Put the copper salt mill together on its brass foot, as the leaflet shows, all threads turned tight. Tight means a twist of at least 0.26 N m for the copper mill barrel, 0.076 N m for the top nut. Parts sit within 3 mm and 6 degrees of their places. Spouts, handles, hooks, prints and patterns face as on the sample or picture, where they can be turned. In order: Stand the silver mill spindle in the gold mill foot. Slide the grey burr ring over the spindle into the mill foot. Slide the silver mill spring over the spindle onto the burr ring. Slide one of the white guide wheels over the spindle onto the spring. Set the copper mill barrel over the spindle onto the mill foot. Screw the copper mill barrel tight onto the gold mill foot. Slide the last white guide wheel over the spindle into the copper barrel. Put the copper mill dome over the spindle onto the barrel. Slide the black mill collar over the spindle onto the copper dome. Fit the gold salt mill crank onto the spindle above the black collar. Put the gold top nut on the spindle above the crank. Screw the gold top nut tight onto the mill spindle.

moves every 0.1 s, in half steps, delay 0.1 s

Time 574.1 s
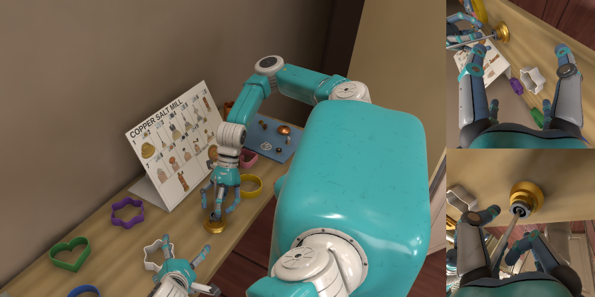C538 R503696438489588455598501478053t500450623i483500579m500517623r457500623e541633526 L479698389501558582552569450126t500573623i573500623m500427623r427500623e476631282

R502374497e500420503
R501386498e504432501 Le500500500
R502406504
R507436520
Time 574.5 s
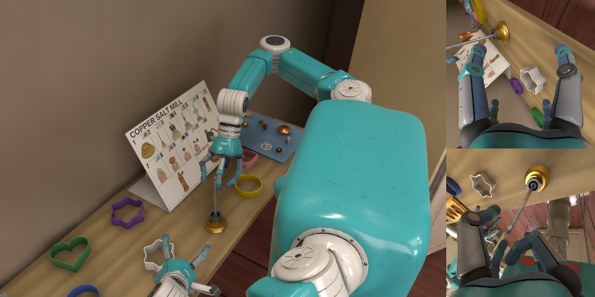C538 R503670438489589455598501478053t500450623i483500579m500517623r457500623e542618527 L479698389501558582552569450126t500573623i573500623m500427623r427500623e476631282

R512464544
R525482578500500503500
R536494603501500506500
R546502616501500506500
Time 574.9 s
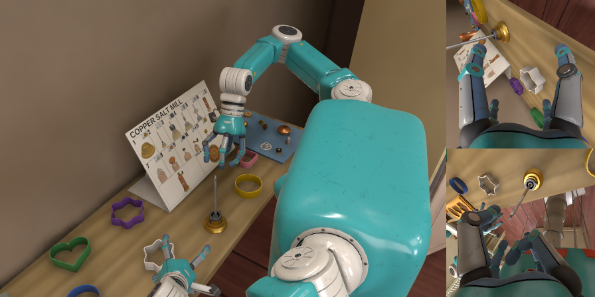C538 R506663451488588455597502478053t500450623i483500579m500517623r457500623e559615535 L479698389501558582552569450126t500573623i573500623m500427623r427500623e476631282

R551508617502500504500
R555514615504502505500
R559516613502502507500
R564520609504500508500
